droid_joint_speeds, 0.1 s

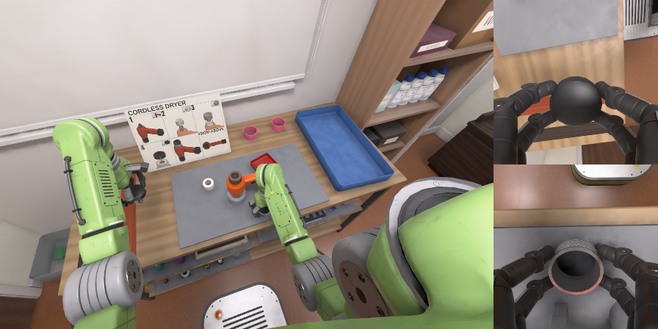R joints 0 -26 51 72 139 119 48, 419 -197 32, 0 0 -100, -2 100 0, 46, tips 19 -30 147, 18 31 147, -18 31 147, -18 -30 146. L joints 4 -12 87 43 109 161 94, 504 225 253, 0 -1 -100, -98 18 0, 40, tips 19 27 145, 18 -28 146, -18 -27 146, -18 28 146. Torso joints 805. Base. Head -17 53. Camera 103 -22 823, 57 -18 -80, -30 -95 0

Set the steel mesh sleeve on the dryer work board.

[-0.01, -0.03, 0.05, 0.03, -0.05, 0.09, 0.02, 0.55, 0.000, -0.040, 0.000, 0.000, 0.035, 0.000, 0.000, 0.030, 0.000, 0.000, -0.039, 0.000, 0.00, 0.00, 0.00, 0.00, 0.00, 0.00, 0.00, 0.80, 0.000, 0.000, 0.000, 0.000, 0.010, 0.000, 0.000, 0.000, 0.000, 0.000, 0.000, 0.000, 0.000, 0.000, 0.000, 0.00, 0.00, 0.00]
